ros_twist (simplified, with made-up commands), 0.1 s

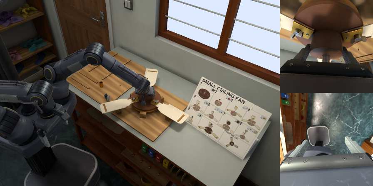R 395 -207 400, 0 0 -100, 0 -100 0, 110. L 538 417 111, -12 54 -83, -98 -22 0, 90. Base. Camera 948 -627 1201, -29 66 -69, 92 39 -1

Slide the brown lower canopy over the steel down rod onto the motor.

right_twist: {linear: {x: 0.000, y: 0.000, z: 0.000}, angular: {x: 0.00, y: 0.00, z: 0.00}}
right_gripper: {position: 0.110}
left_twist: {linear: {x: 0.000, y: 0.000, z: 0.000}, angular: {x: 0.00, y: 0.00, z: 0.00}}
left_gripper: {position: 0.110}
cmd_vel: {linear: {x: 0.000, y: 0.000}, angular: {z: 0.00}}
